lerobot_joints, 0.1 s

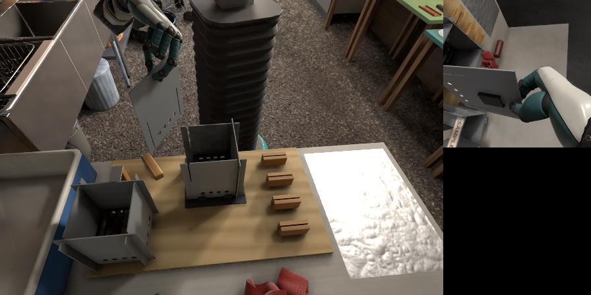R joints 20 56 122 50 -73 -36, 501 -379 412, 54 -45 -71, 65 76 1, 0, tips 16 39 123, 25 51 125, 7 52 125, -10 43 56, -22 41 51. Torso joints 457. Base. Camera 955 -404 710, -59 22 -78, 35 94 0
{"j1.pos": 20.1, "j2.pos": 56.2, "j3.pos": 121.6, "j4.pos": 50.4, "j5.pos": -73.0, "j6.pos": -35.8, "grip.pos": 0, "thumb_x.pos": 15.6, "thumb_y.pos": 39.2, "thumb_z.pos": 123.4, "index_x.pos": 24.6, "index_y.pos": 51.5, "index_z.pos": 125.0, "middle_x.pos": 7.0, "middle_y.pos": 51.7, "middle_z.pos": 125.1, "ring_x.pos": -10.3, "ring_y.pos": 42.7, "ring_z.pos": 56.3, "little_x.pos": -21.6, "little_y.pos": 41.4, "little_z.pos": 51.3, "t1.pos": 456.6, "forward.pos": 0.0, "left.pos": 0.0, "turn_left.pos": 0.0}

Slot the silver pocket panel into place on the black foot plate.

{"j1.pos": 21.0, "j2.pos": 58.0, "j3.pos": 118.6, "j4.pos": 61.4, "j5.pos": -69.0, "j6.pos": -45.8, "grip.pos": 0, "thumb_x.pos": 15.5, "thumb_y.pos": 56.3, "thumb_z.pos": 116.3, "index_x.pos": 21.6, "index_y.pos": 41.7, "index_z.pos": 120.6, "middle_x.pos": 5.8, "middle_y.pos": 43.8, "middle_z.pos": 120.9, "ring_x.pos": -10.4, "ring_y.pos": 43.0, "ring_z.pos": 56.1, "little_x.pos": -21.2, "little_y.pos": 41.3, "little_z.pos": 51.3, "t1.pos": 456.7, "forward.pos": 0.1, "left.pos": -0.1, "turn_left.pos": 0.0}
